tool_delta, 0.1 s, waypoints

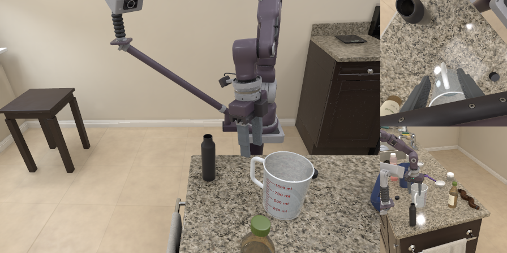R 142 432 596, 11 99 -8, 64 0 77, 55. Camera 1503, -3 52 86, 100 6 0

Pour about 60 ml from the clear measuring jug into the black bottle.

R501500507500499501500
